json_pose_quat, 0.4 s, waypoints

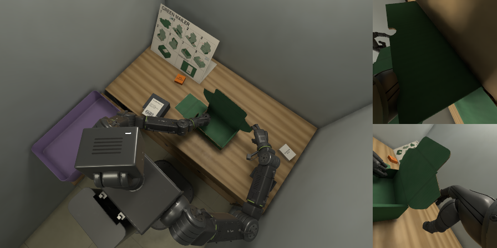R 587 -188 175, 27 28 -92, 64 66 39, 50, tips 13 8 104, 20 70 105, 5 71 106, -9 34 56, -18 33 49. L 534 80 55, 80 38 -47, -41 91 4, 0, tips 11 -31 104, 20 -43 105, 5 -42 104, -8 -36 47, -18 -35 43. Base. Camera 131 -141 1223, 23 22 -95, 70 -72 1
{"right": {"position": [0.587, -0.188, 0.175], "rotation": [0.073, 0.369, 0.908, 0.183], "gripper": 0.050, "thumb": [0.013, 0.008, 0.104], "index": [0.020, 0.070, 0.105], "middle": [0.005, 0.071, 0.106], "ring": [-0.009, 0.034, 0.056], "little": [-0.018, 0.033, 0.049]}, "left": {"position": [0.534, 0.080, 0.055], "rotation": [0.498, -0.169, 0.841, 0.124], "gripper": 0.000, "thumb": [0.011, -0.031, 0.104], "index": [0.020, -0.043, 0.105], "middle": [0.005, -0.042, 0.104], "ring": [-0.008, -0.036, 0.047], "little": [-0.018, -0.035, 0.043]}, "base": [0.000, 0.000, 0.000]}

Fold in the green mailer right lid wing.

{"right": {"position": [0.526, -0.158, 0.168], "rotation": [0.109, 0.401, 0.877, 0.242], "index": [0.020, 0.071, 0.104], "middle": [0.005, 0.072, 0.106], "ring": [-0.009, 0.033, 0.056], "little": [-0.018, 0.033, 0.048]}, "left": {"position": [0.535, 0.080, 0.052], "rotation": [0.521, -0.177, 0.826, 0.120], "thumb": [0.014, -0.043, 0.100], "index": [0.019, -0.038, 0.103], "middle": [0.005, -0.036, 0.101], "little": [-0.018, -0.035, 0.044]}, "base": [0.001, 0.000, 0.000]}
